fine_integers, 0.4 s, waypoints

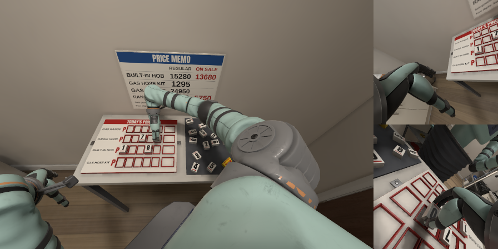R 460 -286 52, 0 0 -100, -71 71 0, 36, tips 13 15 105, 18 63 105, 3 64 105. L 396 82 218, 0 0 -100, -100 0 0, 81, tips 13 10 103, 18 -89 104, 3 -90 105. Base. Head -47 47. Camera 81 -60 632, 42 -50 -76, -73 -69 5
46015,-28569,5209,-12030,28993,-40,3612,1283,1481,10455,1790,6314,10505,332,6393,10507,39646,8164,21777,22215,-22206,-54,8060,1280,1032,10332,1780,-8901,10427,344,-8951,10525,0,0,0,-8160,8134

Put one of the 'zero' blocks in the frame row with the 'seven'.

45929,-28676,3165,-11866,29073,-2,2115,1370,2334,10345,1774,5818,10423,344,6126,10492,39655,8159,21774,22216,-22206,-63,8060,1280,1032,10332,1780,-8901,10427,344,-8951,10525,-1,-1,-2,-8155,8135
